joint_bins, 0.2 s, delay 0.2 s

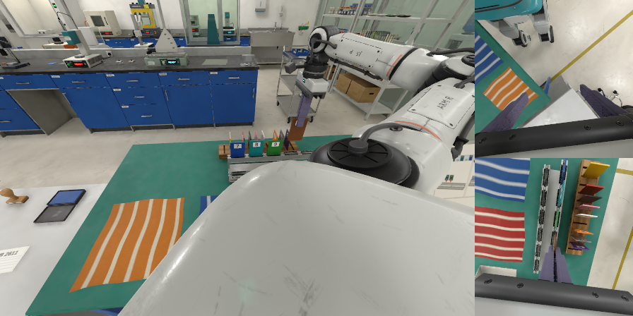R joints 73 122 -69 90 -81 97 -61, 164 -677 227, 0 0 -100, 53 -85 0, 3. L joints 128 40 -101 103 -59 97 -118, 405 173 338, 0 0 -100, 0 100 0, 128. Torso joints 393. Base. Head -62 42. Camera 109 -74 549, 35 -66 -67, -88 -47 0

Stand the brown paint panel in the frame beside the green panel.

128 128 118 129 128 118 128 0 128 128 128 128 128 128 128 255 128 128 128 128 128 128
